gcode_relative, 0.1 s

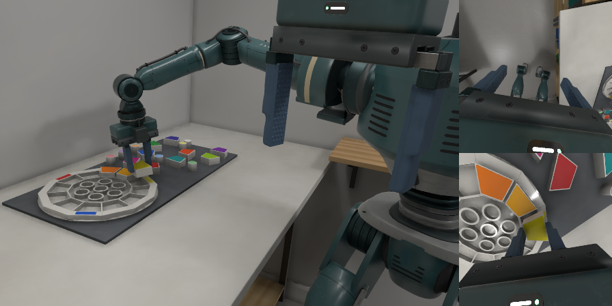R 280 -616 853, -13 2 -99, -99 5 13, 41. L 478 51 1126, 0 0 -100, 0 -100 0, 110. Base. Camera 734 198 1215, -66 -68 -32, -73 67 7

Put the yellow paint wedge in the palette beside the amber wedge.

T1 G91 G1 X1.0 Y0.5 Z-3.7 A0.0 B0.1 C-0.7 S31.2
